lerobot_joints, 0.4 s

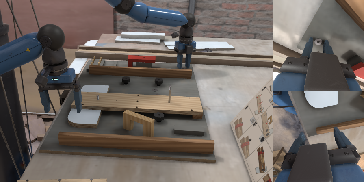R joints -13 -17 133 0 -113 -95, 321 -160 924, 6 2 -100, 95 31 6, 90. L joints 37 41 39 0 -79 -85, 533 561 830, 1 0 -100, -74 -68 0, 34. Torso joints 735. Base. Camera 829 -846 1411, -32 83 -46, 93 37 2
{"right_j1.pos": -12.9, "right_j2.pos": -16.7, "right_j3.pos": 132.7, "right_j4.pos": 0.1, "right_j5.pos": -112.5, "right_j6.pos": -95.2, "right_grip.pos": 96, "left_j1.pos": 37.4, "left_j2.pos": 40.5, "left_j3.pos": 39.0, "left_j4.pos": 0.4, "left_j5.pos": -79.4, "left_j6.pos": -85.0, "left_grip.pos": 37, "t1.pos": 735.1, "forward.pos": 0.0, "left.pos": 0.0, "turn_left.pos": 0.0}

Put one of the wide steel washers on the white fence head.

{"right_j1.pos": -12.9, "right_j2.pos": -16.6, "right_j3.pos": 132.7, "right_j4.pos": 0.1, "right_j5.pos": -112.5, "right_j6.pos": -95.2, "right_grip.pos": 96, "left_j1.pos": 37.2, "left_j2.pos": 41.5, "left_j3.pos": 36.1, "left_j4.pos": -0.1, "left_j5.pos": -77.5, "left_j6.pos": -84.7, "left_grip.pos": 0, "t1.pos": 735.1, "forward.pos": 0.1, "left.pos": 0.1, "turn_left.pos": 0.0}
